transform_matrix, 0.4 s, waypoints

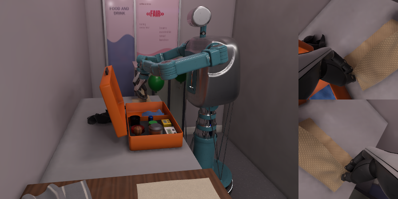R 443 -219 883, -45 4 -89, 89 -1 -45, 0, tips 14 41 125, 22 50 126, 4 50 126. L 449 -6 884, -45 -3 -89, -89 0 45, 0, tips 15 -38 125, 22 -49 125, 5 -47 125. Base. Camera 620 1407 1340, -13 -94 -31, -99 14 0
right matrix: 0.022 0.891 -0.454 0.443 0.999 -0.006 0.037 -0.219 0.030 -0.455 -0.890 0.883; gripper: 0.000; thumb: 0.014 0.041 0.125; index: 0.022 0.050 0.126; middle: 0.004 0.050 0.126
left matrix: 0.010 -0.891 -0.453 0.449 -1.000 0.004 -0.029 -0.006 0.028 0.453 -0.891 0.884; gripper: 0.000; thumb: 0.015 -0.038 0.125; index: 0.022 -0.049 0.125; middle: 0.005 -0.047 0.125
base: 0.000 0.000 0.000

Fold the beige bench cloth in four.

right matrix: 0.024 0.855 -0.519 0.465 0.999 -0.006 0.036 -0.219 0.028 -0.519 -0.854 0.863; thumb: 0.016 0.055 0.120; index: 0.020 0.041 0.122; middle: 0.005 0.045 0.123
left matrix: 0.011 -0.858 -0.514 0.474 -1.000 0.004 -0.030 -0.006 0.028 0.514 -0.857 0.863; thumb: 0.016 -0.052 0.120; index: 0.020 -0.040 0.121; middle: 0.005 -0.043 0.123
